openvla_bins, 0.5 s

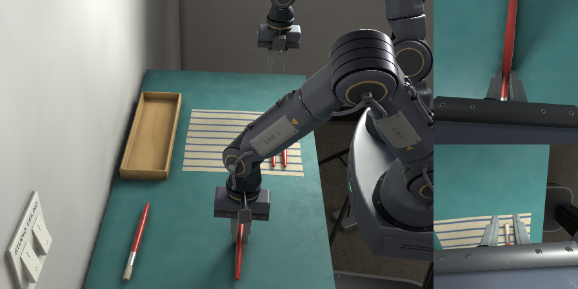R 164 -212 1583, -1 79 61, 100 4 -4, 22. L 50 195 1221, -1 79 61, -100 -7 6, 13. Base. Camera 1783, 1 -79 -61

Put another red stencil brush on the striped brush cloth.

128 128 128 128 128 128 52 138 69 150 128 128 128 0 128 128 128
